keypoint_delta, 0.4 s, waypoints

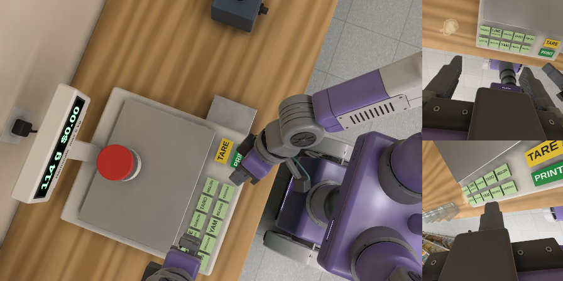R 56 783 6, -41 82 -41, 51 58 63, 0. L -54 642 -150, 0 100 0, 35 0 94, 94. Camera 991, 0 99 11, 100 0 0

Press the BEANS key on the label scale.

R493593447463462484462468477 L500500500
